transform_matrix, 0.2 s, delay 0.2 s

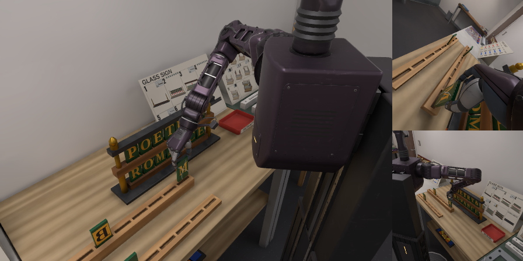R 323 -193 127, 0 0 -100, 58 81 0, 30, tips 13 9 105, 14 67 105, 5 38 53, -8 35 48, -18 34 43. Base. Camera 187 470 729, 10 -81 -58, -99 -12 -1
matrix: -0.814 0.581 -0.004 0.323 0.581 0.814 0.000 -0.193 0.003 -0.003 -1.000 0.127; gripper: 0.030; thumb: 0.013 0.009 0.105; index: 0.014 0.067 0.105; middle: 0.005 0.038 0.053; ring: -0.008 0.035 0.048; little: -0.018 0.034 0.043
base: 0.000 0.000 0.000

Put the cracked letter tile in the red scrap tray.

matrix: -0.814 0.581 -0.006 0.325 0.581 0.814 -0.003 -0.190 0.003 -0.006 -1.000 0.127; gripper: 0.015; thumb: 0.014 0.026 0.103; index: 0.015 0.050 0.102; ring: -0.009 0.035 0.047; little: -0.018 0.035 0.043
base: -0.011 -0.020 -0.032
